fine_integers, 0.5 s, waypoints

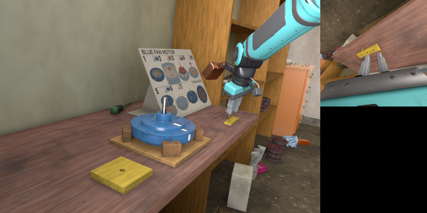R 445 -563 63, 21 -31 -93, 37 90 -22, 22. Camera 182 353 297, 52 -81 -26, -83 -55 7
44548,-56321,6306,5057,28007,-3976,2204

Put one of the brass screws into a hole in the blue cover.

45648,-57932,2193,5577,30928,27,2204
